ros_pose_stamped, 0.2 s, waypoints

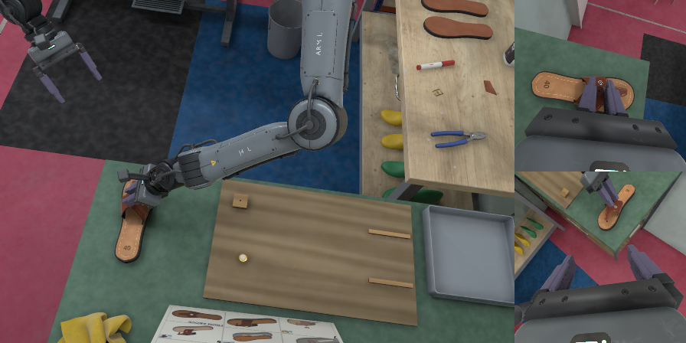R 472 -55 256, -7 62 -78, 100 4 -6, 94. L 517 192 86, 46 -43 -78, -68 -73 -1, 19. Base. Camera 607 686 1119, -35 -30 -89, -76 64 8
right_pose: {position: {x: 0.4716, y: -0.0545, z: 0.2564}, orientation: {x: -0.663, y: -0.672, z: -0.206, w: 0.258}}
right_gripper: {position: 0.0940}
left_pose: {position: {x: 0.5165, y: 0.1920, z: 0.0862}, orientation: {x: 0.876, y: -0.346, z: 0.313, w: 0.120}}
left_gripper: {position: 0.0187}
base: {forward: 0.0000, left: 0.0000, turn_left: 0.000}

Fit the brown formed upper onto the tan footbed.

right_pose: {position: {x: 0.4719, y: -0.0545, z: 0.2566}, orientation: {x: -0.662, y: -0.672, z: -0.206, w: 0.258}}
left_pose: {position: {x: 0.5174, y: 0.1930, z: 0.0853}, orientation: {x: 0.877, y: -0.346, z: 0.312, w: 0.119}}
left_gripper: {position: 0.0317}
base: {forward: 0.0000, left: 0.0001, turn_left: 0.000}
